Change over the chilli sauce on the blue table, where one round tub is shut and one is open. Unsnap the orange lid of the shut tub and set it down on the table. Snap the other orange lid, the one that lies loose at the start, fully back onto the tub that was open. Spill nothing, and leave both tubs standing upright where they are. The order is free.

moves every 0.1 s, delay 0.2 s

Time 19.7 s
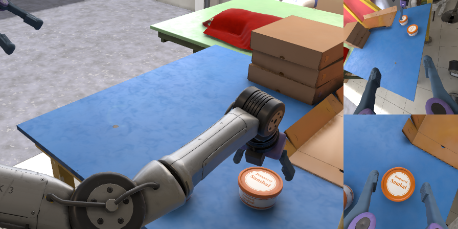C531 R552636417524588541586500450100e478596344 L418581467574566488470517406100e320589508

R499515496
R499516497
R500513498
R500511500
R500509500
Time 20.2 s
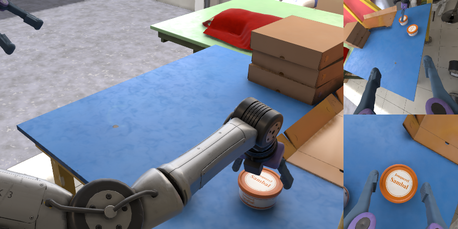C531 R552642416524588540586500449100e477598342 L418581467574566488470517406100e320589508

R500506500
R500502500
hold
R500500500500500500460
R500500500500500500460
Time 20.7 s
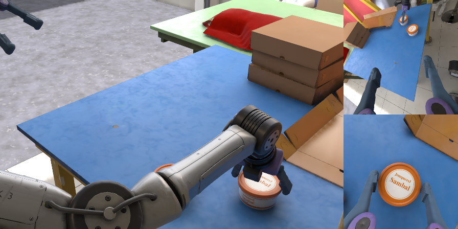C531 R552645416524588541586500450100e477599343 L418581467574566488470517406100e320589508

R500500500500501500460
hold
R500500500500500500490
R500500500500500500490
R500500500500500500490
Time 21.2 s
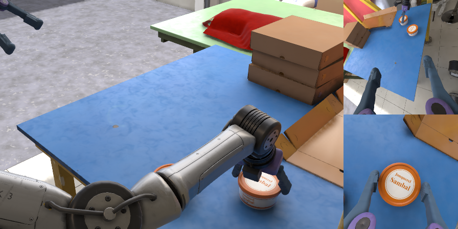C531 R552645416524588540586500449097e477599343 L418581467574566488470517406100e320589508

hold
hold
hold
hold
R500497500 L507507499499499499500
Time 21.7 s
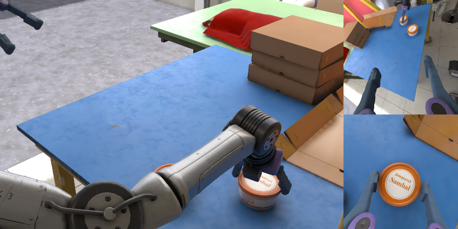C531 R552645416524588540586500449097e477599343 L418581467574566488470517406100e320589508

R499495500 L514515498499499498500
R497494503500499500500 L522523497498498496500
R493495508500498500500 L529528497497497495500
R487497516500496500500 L532533496496497495500
R480499522500494500500e496506508 L532534496496497495500
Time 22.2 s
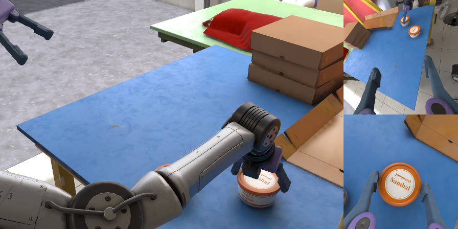C531 R550643418523588541587500450097e477599343 L428590466578562489474515405100e324597505

R474499527500492500500 L532533496497497495500
R469499531500491500500 L532533496497497494500
R467499532500491500500 L532534496497497494500
R465500532500490500500 L532534496496497494500
R464499530501490500500 L533533496496497494500
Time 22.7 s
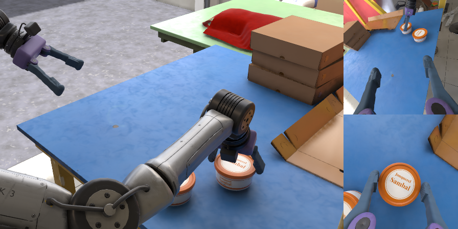C531 R536643433518588543593500463097e475602348 L446609463584554489480511403100e330610496

R463499529500491501500 L532533497497497495500
R463499527500491501500 L532533496497497495500
R462499526500490500500 L532533496497497494500
R460500524500490500500 L533533496497497494500
R460499523500491500500e492509511 L532534497496497495500
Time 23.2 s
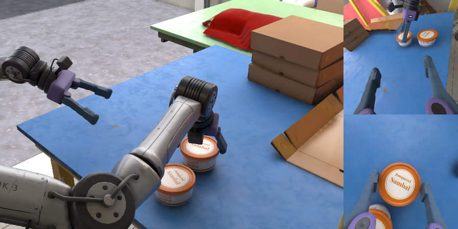C531 R516643449509588546598500481097e473605354 L463627461589544490486506401100e338620484

R465500519500492500500e493508510 L532534497496497495500
R471500515500493500500 L530531497497497495500
R479501511501495501500 L524525497498497496500
R487503506 L517518498498497497500
R494504502500499500500 L510510500499498498500
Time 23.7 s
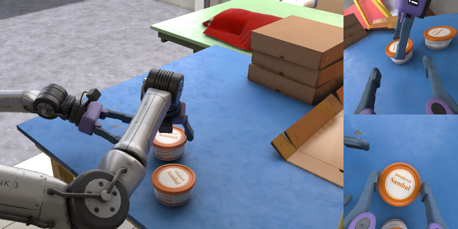C531 R498643458503588547600500495097e470608359 L480644459593536492491501400100e349625472

R499503501 L505504501
R500502501 L502501500
L501500500
hold
hold
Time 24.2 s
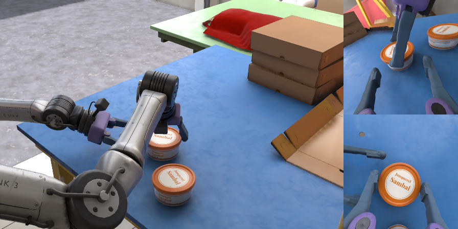C531 R497645459502588547600500495097e469608359 L483647459594534493492500400100e351625469

L506504500
L513508499
L516510498
L516510498
L515506499
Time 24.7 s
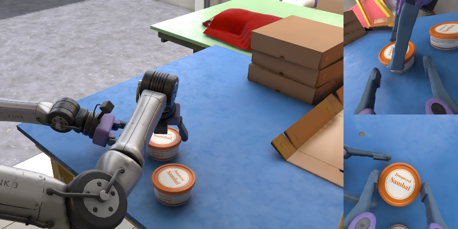C531 R497645459502588547600500495097e469608359 L487650458594534493492500400100e356622467

L513503499
L512502499
L510501500
L506500501
L502500500
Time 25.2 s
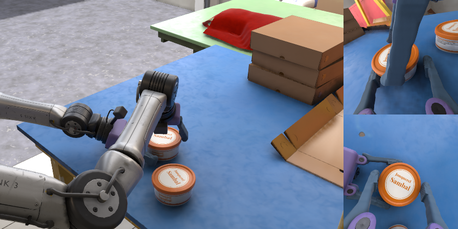C531 R497645459502588547600500495097e469608359 L495652458594534493492500400100e365616465

hold
L500500500500500500460
L500500500500500500460
L500500500500500500460
hold
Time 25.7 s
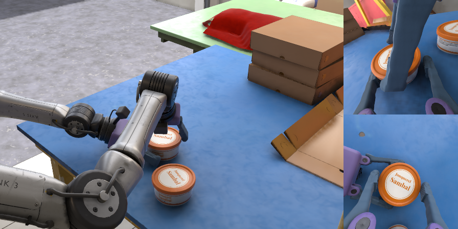C531 R497645459502588547600500495097e469608359 L495652458594534493492500400100e365615465

L500500498500501500460
L500500498500501500490
L499500498500501500490
L499500498500500500490
hold
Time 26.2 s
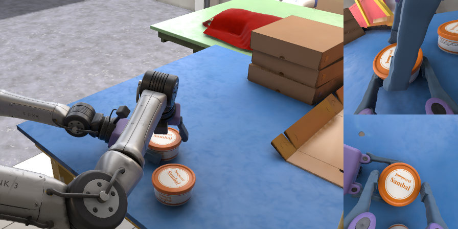C531 R497645459502588547600500495097e469608359 L495652459594534493493500400085e366615465

hold
L500500498500501500500
hold
hold
hold
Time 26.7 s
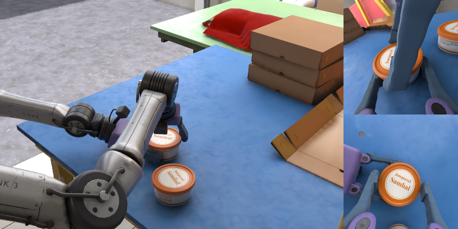C531 R497645459502588547600500495097e469608359 L495652459594534493493500400085e365615465

R500498500 L500503498
R500496500 L500505498
R500494501 L499506498
R499493501
R500492500 L499505499
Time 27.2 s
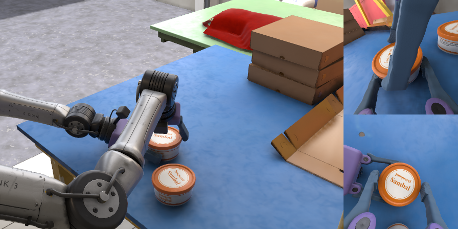C531 R497644459503588547600500495097e470608359 L495652458594533493492500400085e366614465

R501489500 L498503499
R501492500 L499502499
hold
hold
hold
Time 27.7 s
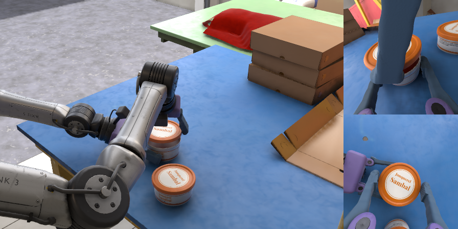C531 R497640459502588547600500495097e470607359 L495652458594534493492500400085e366614465

R501497510500502500500 L499502499500500501515
R501495523500504500500
R497494536500507500500 L499502500
R494496545500510500500
R490500549500512499500
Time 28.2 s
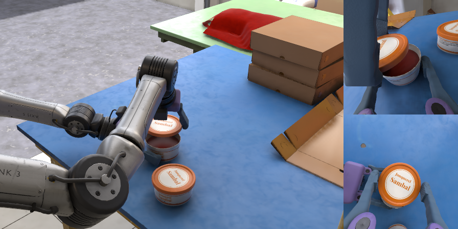C531 R497638468504588547599501489097e469604368 L495652458594534493493500400100e366615465

R486506547500512499500
R487519537501510499500
R491531526501507499500
R496533514501504500500
R498527504
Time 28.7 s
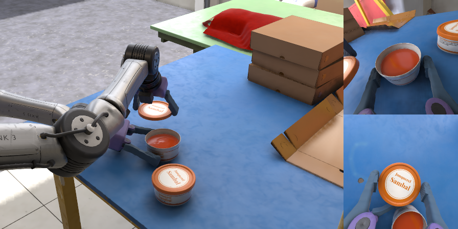C531 R491645490514588545596500471097e457599390 L495652458594534493492500400100e366615465

R500519499
R500511500
R500506500
R500504500
hold
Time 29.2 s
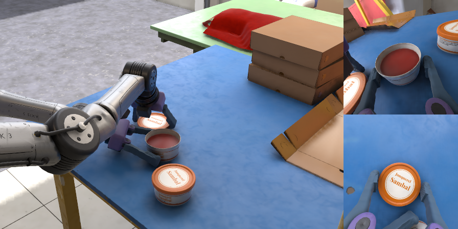C531 R490654491514588545595500470097e454601392 L495652458594534493492500400100e366615465

R500501500
hold
hold
hold
hold
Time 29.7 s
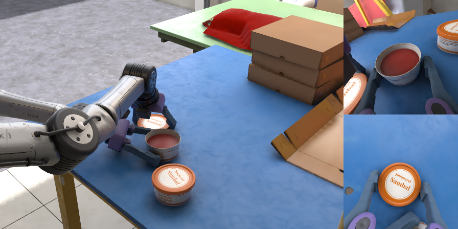C531 R491655491514588545595500470097e454601392 L495652458594534493492500400100e366615465

hold
hold
R500501500500500500514
hold
R500495500 L494500499
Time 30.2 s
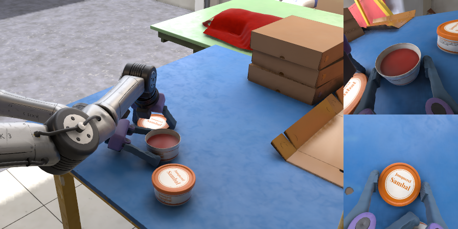C531 R491655491514588545595500470097e454601392 L495652458594534493492500400100e366615465

R500484500 L485498500
R501470497 L472493502
R501458492e512494490 L462485504e458525516
R504462480 L457480504e455521518
R508479463 L456478503
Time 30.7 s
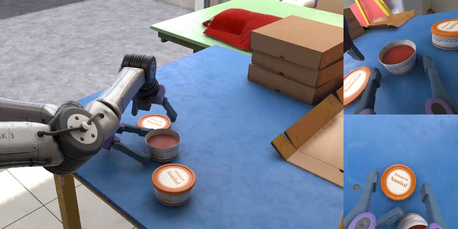C531 R491643489514588545595500470100e458599389 L484649459593535493492500400100e352624468

R511495451 L461481503
R511500448 L470484502
R509501454499500501500 L482490501
R507501464 L493495501
R504502477 L499499500
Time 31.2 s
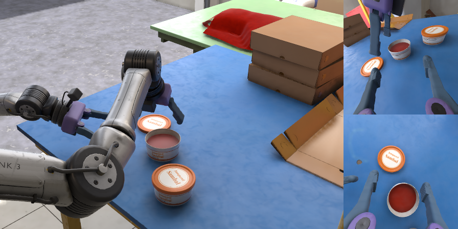C531 R496637466515588545595500470100e469606365 L465640460594535493492500400100e335631474

R502502487
R502500494
hold
hold
hold
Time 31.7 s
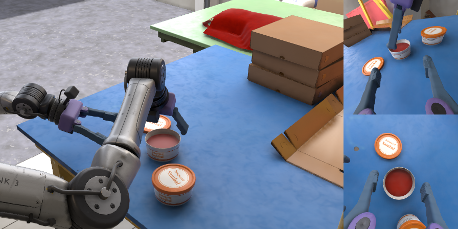C531 R497637459514588545595500470100e470607359 L465640460594535493492500400100e335631475

hold
hold
hold
hold
hold
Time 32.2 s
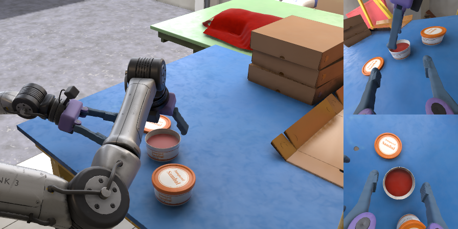C531 R497637459514588545595500470100e470607359 L465640460594535493492500400100e335631475

hold
R500507499
R500514498
R500517498
R501515499
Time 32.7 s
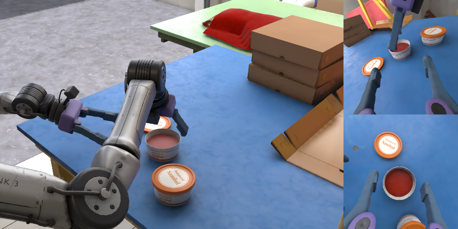C531 R497640458514588544595500470100e470608358 L465640460594535493492500400100e335631475

R500513500
R500512500
R500507500
hold
hold
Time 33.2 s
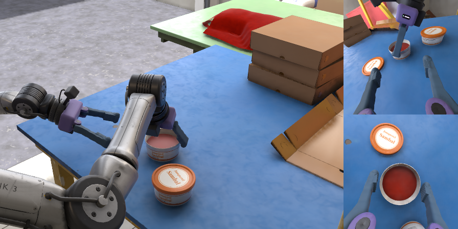C531 R497647458514588544595500470100e469610357 L465640460594535493492500400100e335631475

R500500500500500500460
R500500500500500500460
R500500500500500500460
R500500500500500500460
R500500500500500500490
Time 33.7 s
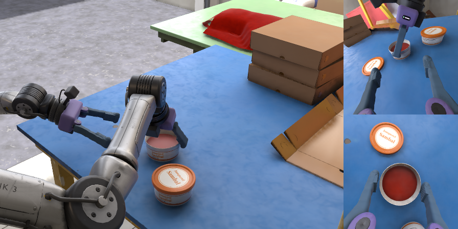C531 R497647458514588545595500470090e469610357 L465640460594535493492500400100e334631475

R500500500500500500490
R500500500500500500490
hold
hold
hold
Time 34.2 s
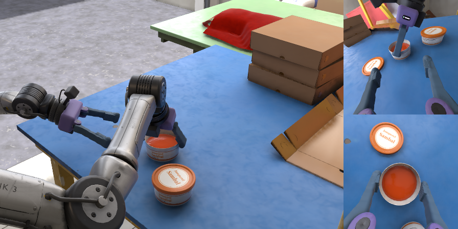C531 R497647458514588545595500470090e469610357 L465640460594535493492500400100e335631475

hold
hold
hold
R500498500
R500497500
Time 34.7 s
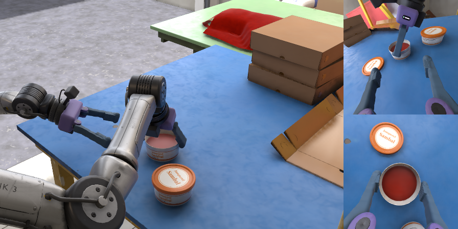C531 R497647458514588545595500470090e469610357 L465640460594535493492500400100e335631475

R504496498500501500500
R509496495500502500500
R518497491500504500500
R526498487500506500500
R533499482501507500500
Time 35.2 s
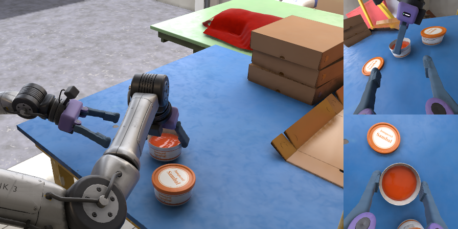C531 R501646456516589544594500467090e470609356 L465640460594535493492500400100e335631475

R538500479501509500500e503498490
R540500476500510500500
R539500475499509500500
R539499474500509499500
R537499473500510499500
